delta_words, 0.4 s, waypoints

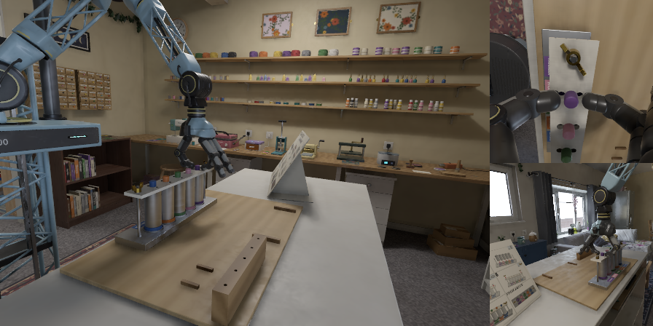R -151 214 876, 4 100 -1, 94 -4 -35, 25, tips 0 -25 157, 30 111 168, 0 23 160, -30 107 170. Base. Camera 369, 1 21 98, 100 -5 0

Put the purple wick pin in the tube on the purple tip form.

R up 13 open 16t500488501i500513490m500506500r500517488 B500500500
